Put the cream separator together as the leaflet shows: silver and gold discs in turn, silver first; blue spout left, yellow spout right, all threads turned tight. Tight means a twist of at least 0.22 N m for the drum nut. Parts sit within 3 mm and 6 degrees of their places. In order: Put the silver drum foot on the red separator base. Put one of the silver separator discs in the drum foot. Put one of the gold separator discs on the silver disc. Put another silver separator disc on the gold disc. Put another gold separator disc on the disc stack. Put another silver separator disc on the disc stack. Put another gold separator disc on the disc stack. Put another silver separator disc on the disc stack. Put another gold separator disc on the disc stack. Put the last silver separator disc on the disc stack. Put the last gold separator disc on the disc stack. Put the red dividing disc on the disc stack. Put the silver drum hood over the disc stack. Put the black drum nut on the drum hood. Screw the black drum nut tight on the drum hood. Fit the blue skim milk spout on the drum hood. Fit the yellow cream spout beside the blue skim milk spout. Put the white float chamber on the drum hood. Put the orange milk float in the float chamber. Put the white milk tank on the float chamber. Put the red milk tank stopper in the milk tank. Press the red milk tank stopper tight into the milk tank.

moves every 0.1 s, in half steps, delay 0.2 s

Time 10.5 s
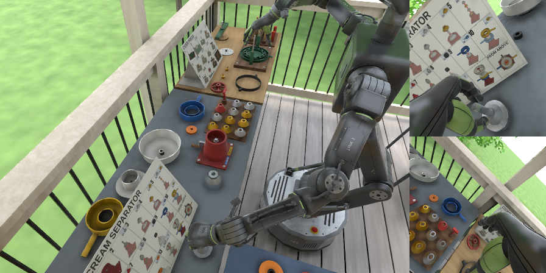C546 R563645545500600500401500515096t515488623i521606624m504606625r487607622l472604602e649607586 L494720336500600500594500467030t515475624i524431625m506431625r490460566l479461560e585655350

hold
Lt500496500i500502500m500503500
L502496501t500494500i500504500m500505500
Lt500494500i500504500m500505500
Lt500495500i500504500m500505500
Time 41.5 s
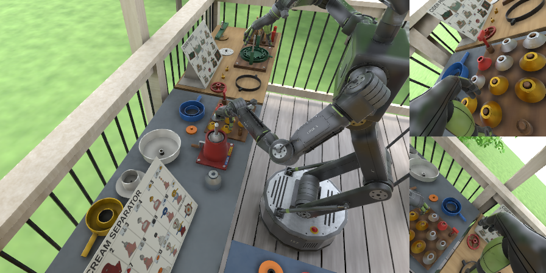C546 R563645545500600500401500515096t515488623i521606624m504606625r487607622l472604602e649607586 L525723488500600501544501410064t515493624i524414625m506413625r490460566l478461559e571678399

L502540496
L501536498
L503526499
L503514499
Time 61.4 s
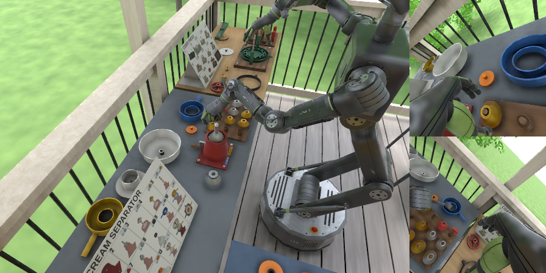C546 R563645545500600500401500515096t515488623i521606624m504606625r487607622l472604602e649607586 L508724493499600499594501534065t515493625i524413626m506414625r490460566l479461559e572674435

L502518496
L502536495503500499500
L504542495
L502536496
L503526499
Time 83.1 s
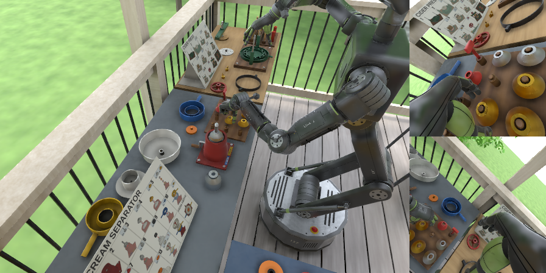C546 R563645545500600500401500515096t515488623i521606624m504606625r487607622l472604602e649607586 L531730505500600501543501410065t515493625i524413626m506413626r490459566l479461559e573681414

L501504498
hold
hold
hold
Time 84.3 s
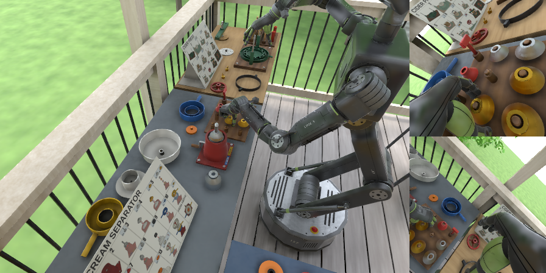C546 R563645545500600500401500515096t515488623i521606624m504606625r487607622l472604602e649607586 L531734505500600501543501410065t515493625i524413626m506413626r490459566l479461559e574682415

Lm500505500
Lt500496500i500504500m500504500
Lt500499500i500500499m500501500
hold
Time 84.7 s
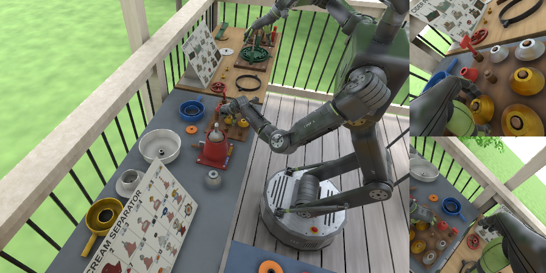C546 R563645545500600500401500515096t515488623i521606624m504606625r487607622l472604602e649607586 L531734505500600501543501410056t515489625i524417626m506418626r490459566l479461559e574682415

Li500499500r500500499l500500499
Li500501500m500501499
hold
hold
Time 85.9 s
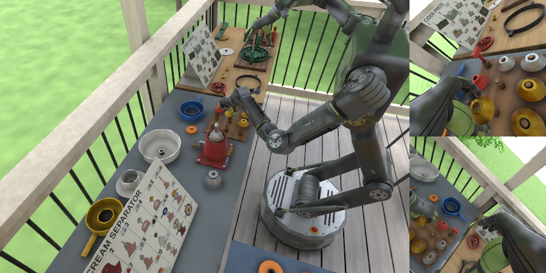C546 R563645546500600500401500515096t515488623i521606624m504606625r487607622l472604602e649607586 L530718503499600501544501410055t515489625i524418625m506419625r490459565l479461558e571679412

L470398416501484498500
L465408408498484499500
L459422396498484499500
L458438389501484498500
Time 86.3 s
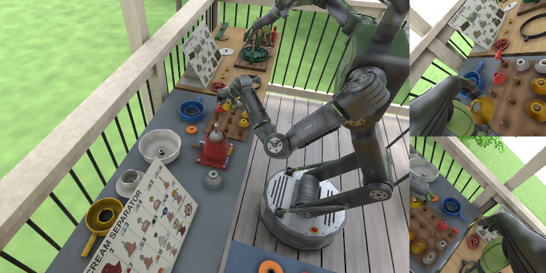C546 R563645545500600500401500515096t515488623i521606624m504606625r487607622l472604602e649607586 L524695488499600501553502416055t515489625i524418625m506419625r490459565l479461558e565673402

L456462382501486498500
L456484382500488500500
L463504400500490500500
L474518427498494499500
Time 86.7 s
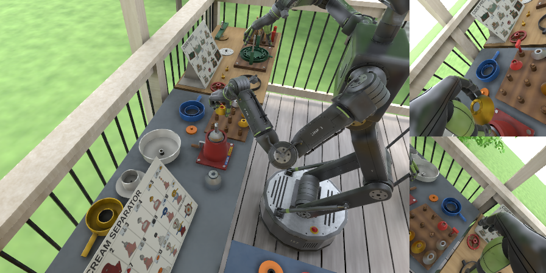C546 R563645545500600500401500515096t515488623i521606624m504606625r487607622l472604602e649607586 L515684464499600501563501422055t515489625i524418625m506419625r490459565l479461558e564666386

L487532461
L497540488
L502528501
L502508501
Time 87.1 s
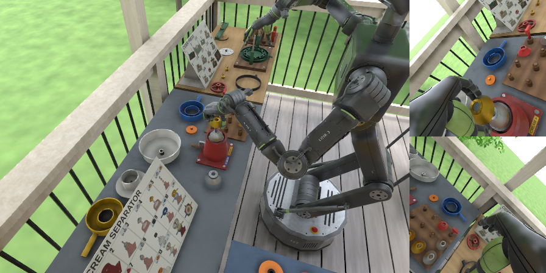C546 R563645545500600500401500515096t515488623i521606624m504606625r487607622l472604602e649607586 L510689450500600501565501424055t515489625i524418625m506419625r490459565l479461558e568664375

hold
L503498499
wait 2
L502498501
L503498503
hold
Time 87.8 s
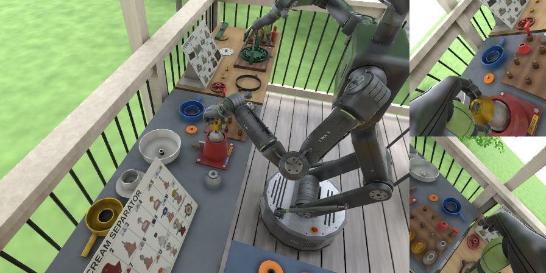C546 R563645545500600500401500515096t515488623i521606624m504606625r487607622l472604602e649607586 L510692450500600500565501424055t515489625i524418625m506419625r490459565l479461558e570665374

hold
hold
L501500498
L501504498
L501508498
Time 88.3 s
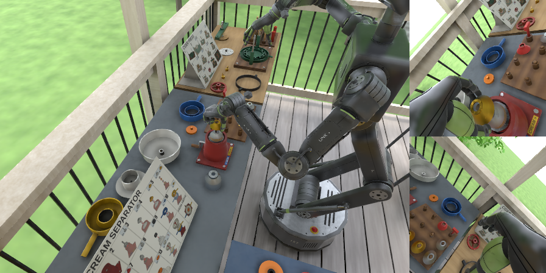C546 R563645545500600500401500515096t515488623i521606624m504606625r487607622l472604602e649607586 L510692451500600500565501424055t515489625i524418625m506419625r490459565l479461558e569665375

L501512498
L503514499
L503518499
L502528501
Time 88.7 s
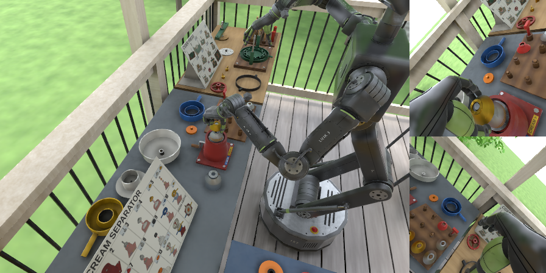C546 R563645545500600500401500515096t515488623i521606624m504606625r487607622l472604602e649607586 L510694451500600501565501424055t515489625i524418625m506419625r490459565l479461558e570666375

L502536501
L503532499
L503524499
L503512499
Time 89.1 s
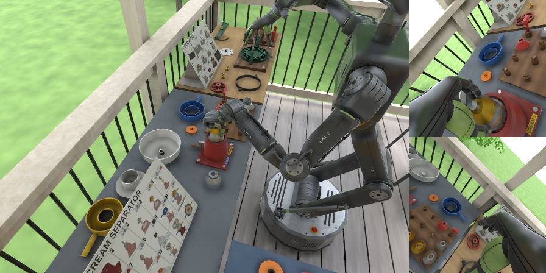C546 R563645545500600500401500515096t515488623i521606624m504606625r487607622l472604602e649607586 L510700451500600500565500424055t515489625i524418625m506419625r490459565l479461558e572668375

hold
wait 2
Lt500499500
Lt500502500i500498500m500498500
Lt500505500i500495500m500495500
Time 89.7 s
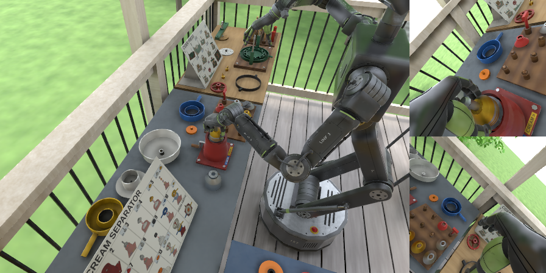C546 R563645545500600500401500515096t515488623i521606624m504606625r487607622l472604602e649607586 L510704451500600500565501424055t515489625i524418625m506419625r490459565l479461558e573669375

hold
Lt500503500m500496500
Lr500500501l500500501
hold
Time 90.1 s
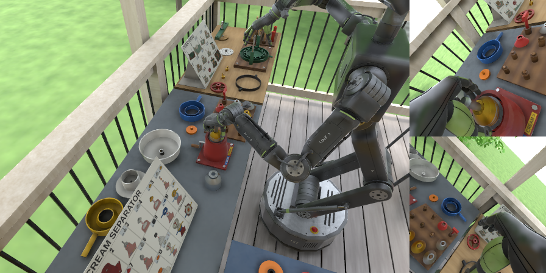C546 R563645545500600500401500515096t515488623i521606624m504606625r487607622l472604602e649607586 L510704451500600500565501424064t515493625i524413625m506414625r490459565l479461558e573669375

L502482501
L502452501
L501424498
L501408498
L517420510
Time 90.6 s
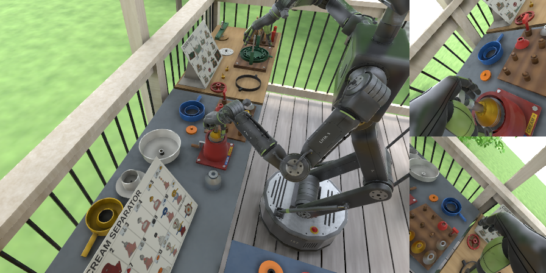C546 R563645545500600500401500515096t515488623i521606624m504606625r487607622l472604602e649607586 L510699451500600501565501424065t515493625i524413625m506414625r490459566l479461559e571668375

L542458528500502500500
L567498552500504500500
L581518573500506500500
L583528588500508500500
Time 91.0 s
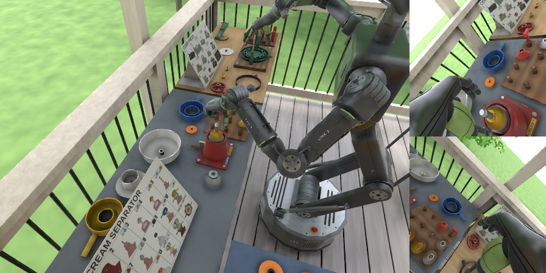C546 R563645545500600500401500515096t515488623i521606624m504606625r487607622l472604602e649607586 L514684453499600501565501424065t515493625i524413625m506414625r490459566l479461559e568664375

L578534596500510500500
L569536601500510500500
L562538602500510500500
L554540605502510501500
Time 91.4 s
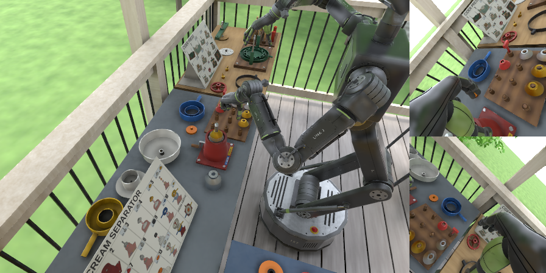C546 R563645545500600500401500515096t515488623i521606624m504606625r487607622l472604602e649607586 L530690471499600501561501421065t515493625i524413625m506414625r490459566l479461559e569671386

L544542607502510501500
L536544610500512500500
L526544613502510501500
L517546613502510501500
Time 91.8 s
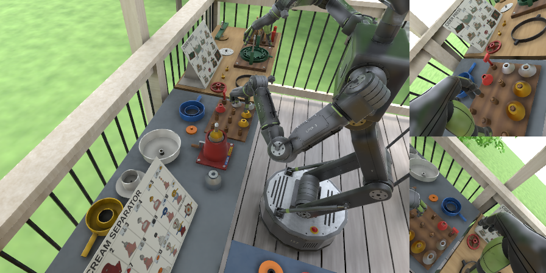C546 R563645545500600500401500515096t515488623i521606624m504606625r487607622l472604602e649607586 L542700495500600501555501416065t515493625i524413625m506414625r490459566l479461559e570678404

L509550612502510501500
L499552611502508501500
L492554606502508501500e505468596
L487552588501506503500e492452582
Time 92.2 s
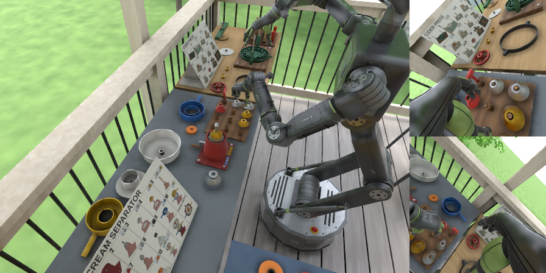C546 R563645546500600500401500515096t515488623i521606624m504606625r487607622l472604602e649607586 L546710520500600500548500412065t515493625i524413625m506414625r490459566l479461559e573678425

L485546559e487454558
L487532529504500502500e492468533
L492512507e496486514
Le498496504
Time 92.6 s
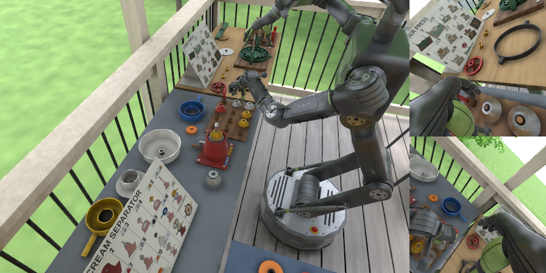C546 R563645546500600500401500515096t515488623i521606624m504606625r487607622l472604602e649607586 L544722540499600500544500410065t515493625i524413625m506414625r490459566l479461559e572670443

hold
L502498496500500500500
L502508496
L502524496e498496505
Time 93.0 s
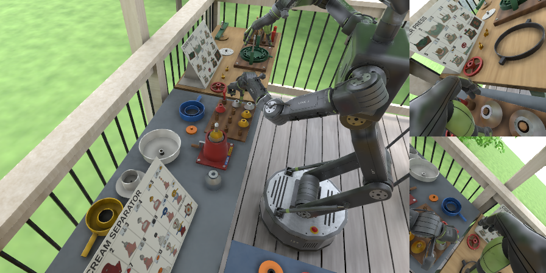C546 R563645545500600500401500515096t515488623i521606624m504606625r487607622l472604602e649607586 L543724541499600501544502410065t515493625i524413625m506414625r490459566l479461559e572668445

L502536495501500498500e495492506
L500538496e498490510
L500530496e500492511
L501518498e500492511
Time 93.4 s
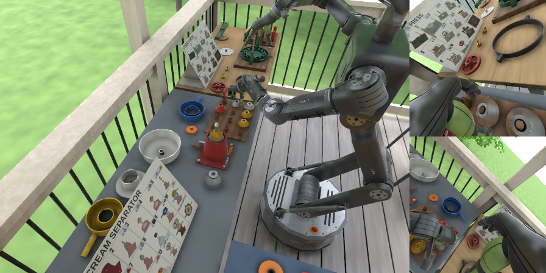C546 R563645546500600500401500515096t515488623i521606624m504606625r487607622l472604602e649607586 L543729541500600501544501410065t515493625i524413625m506414625r490459566l479461559e571668445

hold
L502500496
L502498496
hold
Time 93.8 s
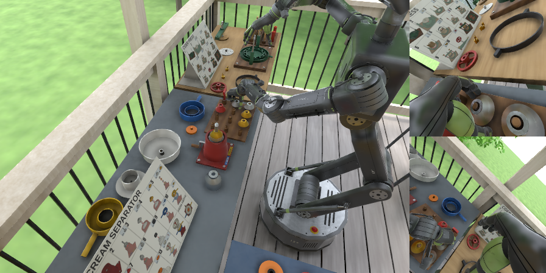C546 R563645545500600500401500515096t515488623i521606624m504606625r487607622l472604602e649607586 L543734541500600501544501410065t515493625i524413625m506414625r490459566l479461559e571667446

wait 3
L502496496
hold
hold
L502498496
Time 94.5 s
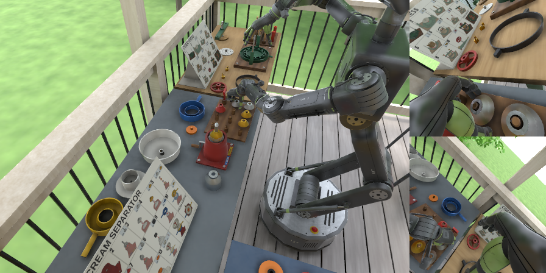C546 R563645545500600500401500515096t515488623i521606624m504606625r487607622l472604602e649607586 L543734540500600501544501410065t515493625i524413625m506414625r490459566l479461559e571667446

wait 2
L503498499
Lt500496500i500506500m500505500e499492508
hold
L501496498t500496500i500506500m500505500
Lt500496500i500504500m500504500
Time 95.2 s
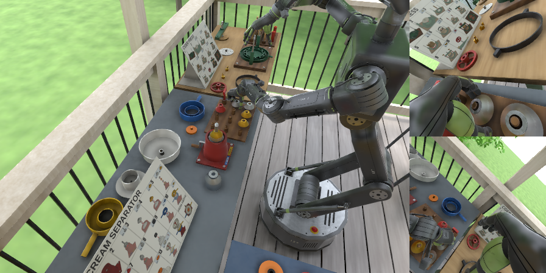C546 R563645545500600500401500515096t515488623i521606624m504606625r487607622l472604602e649607586 L544734540500600501544501410064t515493625i524414625m506414625r490459566l479461559e571666446

hold
Lt501500500i500501500m501500500
Lm500499500r500500499l500500499
hold
Lt500498500
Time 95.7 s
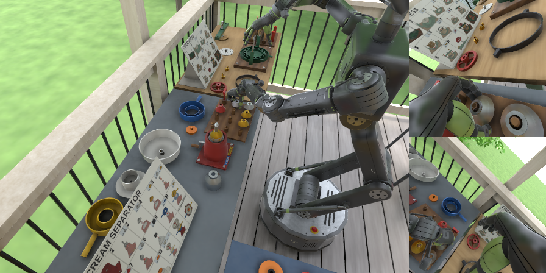C546 R563645545500600500401500515096t515488623i521606624m504606625r487607622l472604602e649607586 L543734540500600501544501410055t515490625i524420625m506420625r490459566l479461559e571666446

Lm500501500
Lt499498500
L502494496
L502482496e487490499
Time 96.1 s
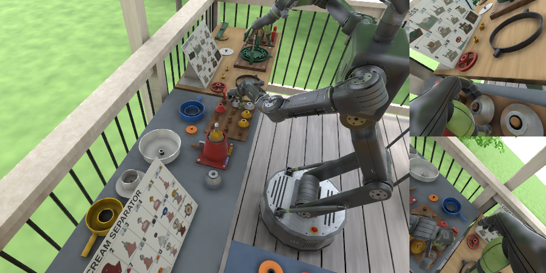C546 R563645545500600500401500515096t515488623i521606624m504606625r487607622l472604602e649607586 L543734541500600501544501410056t515490625i524419625m506419625r490459565l478461558e571666446

L501466498t500499500e482482496
L501456498
L502448495
L506440476
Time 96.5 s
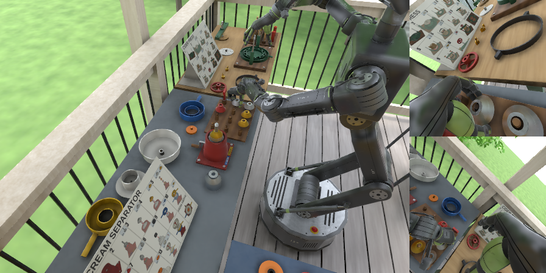C546 R563645546500600500401500515096t515488623i521606624m504606625r487607622l472604602e649607586 L544731541500600501544501410055t515490625i524419625m506420625r490459565l478461558e569664445

L510432454498498499500
L512430424498494499500
L512430400500492500500
L506434384500492500500e464486390
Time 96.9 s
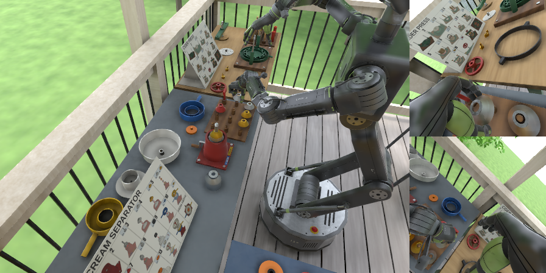C546 R563645546500600500401500515096t515488623i521606624m504606625r487607622l472604602e649607586 L545719536500600501544501410055t515490625i524419625m506420625r490460565l478461558e563662438

L498440381499492497500t501499500e469478392
L488444379499490497500e478474392
L481446380498490499500
L471450384498490499500
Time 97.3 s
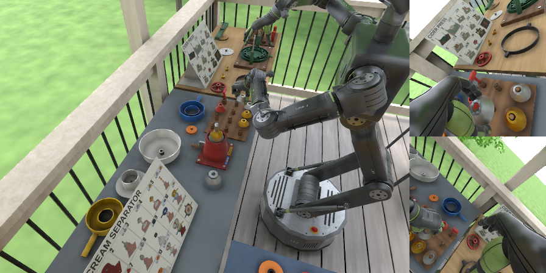C546 R563645545500600500401500515096t515488623i521606624m504606625r487607622l472604602e649607586 L545704513499600501550502413055t515490625i524419625m506420625r490460565l478461558e555659415

L460452384499490497500
L450456386499490497500t500499500
L443460387498490499500
L435464394498490499500e519454414
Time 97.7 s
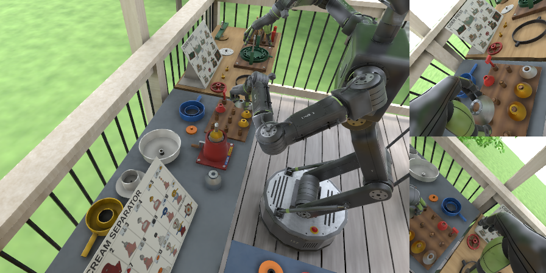C546 R563645545500600500401500515096t515488623i521606624m504606625r487607622l472604602e649607586 L539694488499600501556501417056t515490625i524419625m506420625r490460565l478461558e554653391

L427468399500490500500e522456427
L417474406500492500500e522464442
L415484416500494500500e517470457
L432500441500494500500t499499500e510486478
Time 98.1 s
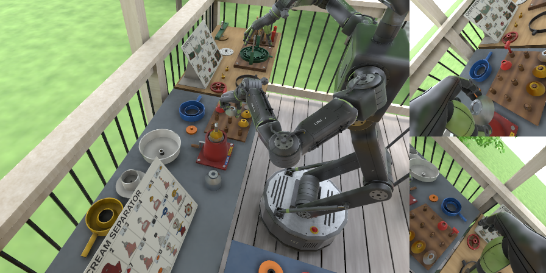C546 R563645545500600500401500515096t515488623i521606624m504606625r487607622l472604602e649607586 L525686465500600501562501422056t515490625i524419625m506420625r490460565l478461558e559643372

L453516464
L477532483
L496540494
L504526500t501498500
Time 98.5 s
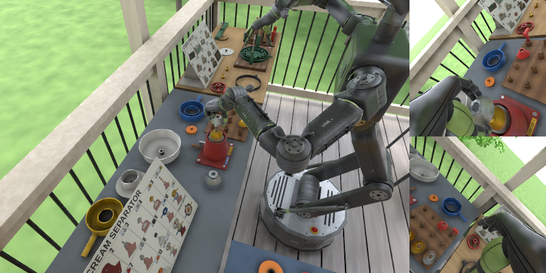C546 R563645545500600500401500515096t515488623i521606624m504606625r487607622l472604602e649607586 L510686452500600501565501424056t515490625i524419625m506420625r490460565l478461558e561640366

hold
L502498501i500501500
hold
Lt500499500
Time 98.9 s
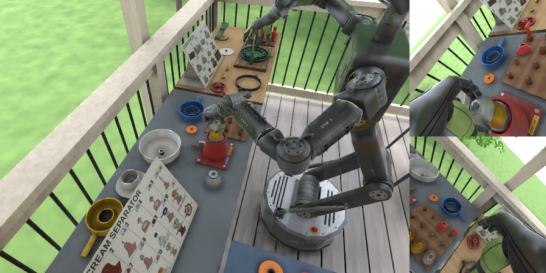C546 R563645545500600500401500515096t515488623i521606624m504606625r487607622l472604602e649607586 L509692451500600501565500424055t515490625i524419625m506420625r490460565l478461558e562642366

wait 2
L502496501
hold
L502498501
L502498501
hold
L503500499
L504504500499500502500
L504508500
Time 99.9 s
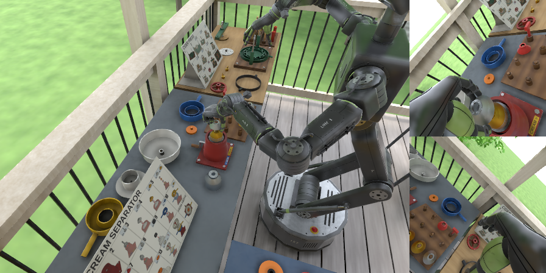C546 R563645545500600500401500515096t515488623i521606624m504606625r487607622l472604602e649607586 L509692451500600500565500424055t515490625i524419625m506420625r490460565l478461558e562642366

L504512500
L503514499
L503516499
L503522499
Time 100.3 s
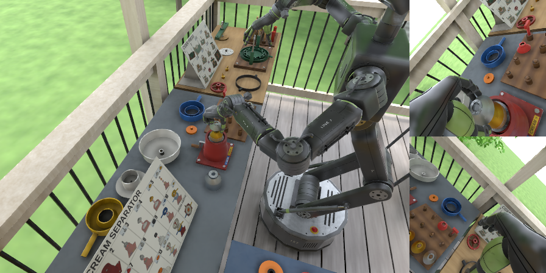C546 R563645545500600500401500515096t515488623i521606624m504606625r487607622l472604602e649607586 L510694451499600500565501424055t515490625i524419625m506420625r490460565l478461558e562643366

L502532501
L502534501
L503528499
L501516498
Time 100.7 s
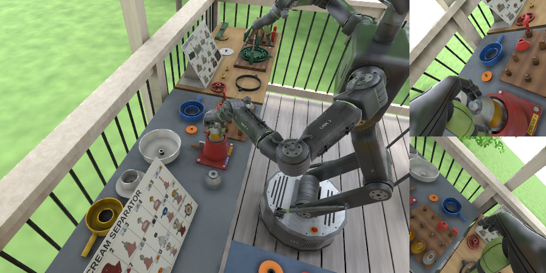C546 R563645545500600500401500515096t515488623i521606624m504606625r487607622l472604602e649607586 L510699451499600500565501424055t515490625i524419625m506420625r490460565l478461558e562645366

hold
hold
L503498499
hold
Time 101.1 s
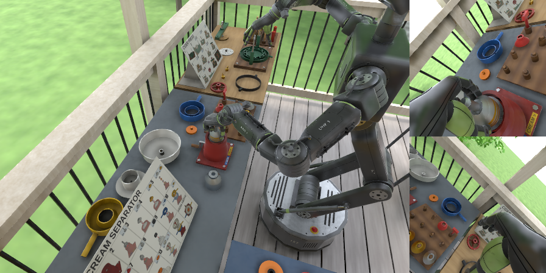C546 R563645545500600500401500515096t515488623i521606624m504606625r487607622l472604602e649607586 L509704451499600500565501424055t515490625i524419625m506420625r490460565l478461558e563646367

hold
Lt501500500i500500501
Lt500502500i500498500m500498500
Lt500505500i500496500m500495500
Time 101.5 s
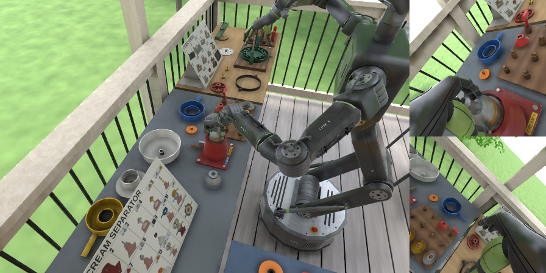C546 R563645545500600500401500515096t515488623i521606624m504606625r487607622l472604602e649607586 L510704451499600500565501424055t515490625i524419625m506420625r490460565l478461558e563646367

Li500496499
Lt500502500i500496500m500495500
Lr500500501l500500501
Lt500499500
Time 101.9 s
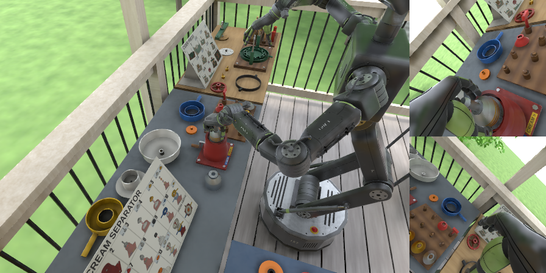C546 R563645545500600500401500515096t515488623i521606624m504606625r487607622l472604602e649607586 L510704451499600500565501424063t515494625i524416625m506416625r490460565l478461558e563646367

L502480501
L502450501
L502424501l501500500
L503408499
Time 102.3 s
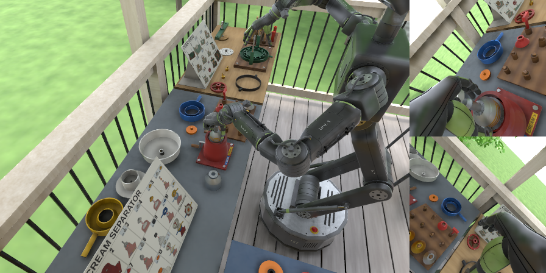C546 R563645545500600500401500515096t515488623i521606624m504606625r487607622l472604602e649607586 L509701451499600500565501424065t515493625i524413625m506413625r490460566l478461559e563646367

L514426513
L533474534500504500500
L550522560500508500500e486518531
L564552577500510500500e485532544
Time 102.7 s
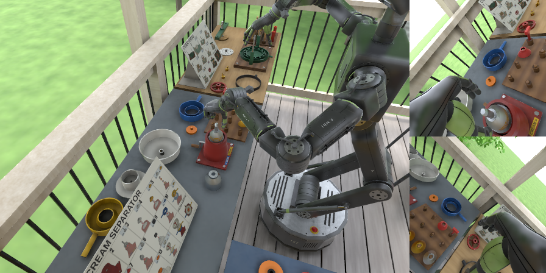C546 R563644545500600500401500515096t515488623i521606624m504606625r487607622l472604602e649607586 L511686453499600500565501424065t515493625i524413625m506413625r490460566l479461559e561641366

L571566586500514500500e485544553
L573570587500516500500e489552559
L574572585500516500500e494554563
L573572583502516501500
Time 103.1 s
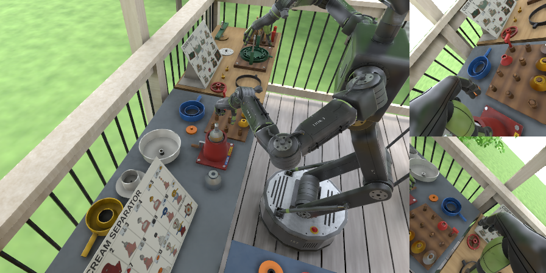C546 R563645545500600500401500515096t515488623i521606624m504606625r487607622l472604602e649607586 L525697470499600500558501419065t515493625i524413625m506413625r490460566l479461559e559647374

L571574582502516501500
L571576582500514500500
L562566572500512500500
L549552557502508501500
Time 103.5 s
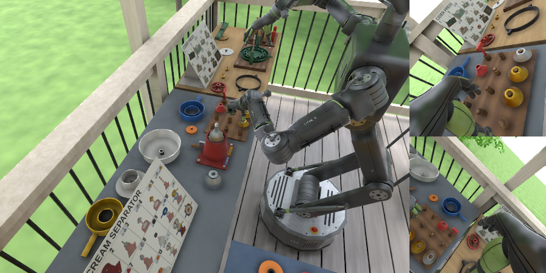C546 R563645545500600500401500515096t515488623i521606624m504606625r487607622l472604602e649607586 L540714488499600501548501412065t515493625i524413625m506413625r490460566l479461559e558659389

L532532536502504501500
L516512514
hold
hold
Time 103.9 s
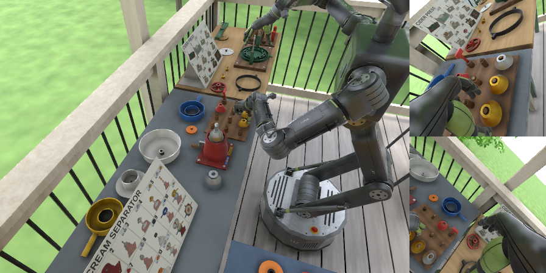C546 R563645546500600500401500515096t515488623i521606624m504606625r487607622l472604602e649607586 L549724499499600501543501410065t515493625i524413625m506413625r490460566l479461559e562668401

hold
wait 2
L499498497
hold
hold
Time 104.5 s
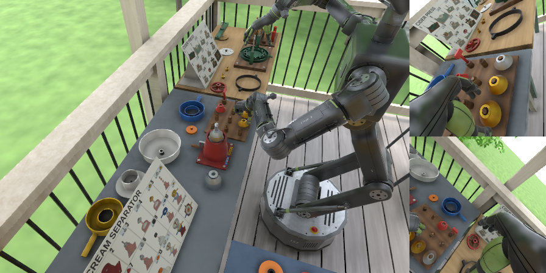C546 R563645545500600500401500515096t515488623i521606624m504606625r487607622l472604602e649607586 L549724499499600501543501410065t515493625i524413625m506413625r490460566l479461559e562668401

hold
L501516498
L501532498
L503538497
L501534498e506506505
